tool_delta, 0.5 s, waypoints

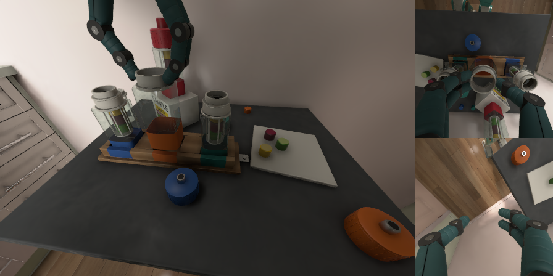R 455 13 76, -2 100 3, -76 -4 65, 51, tips 0 -35 145, 12 34 147, -12 34 146. L -78 51 209, 0 100 -1, -99 0 14, 38, tips 0 28 145, 12 -28 146, -12 -28 146. Base. Head 20 40. Camera 243, 0 64 77, 100 0 0

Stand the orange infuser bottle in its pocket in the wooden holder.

R500500500500500500501t500500500i500501500m500500500 L475512512499500500485t500478493i500519495m500519495 B500500500 E497499
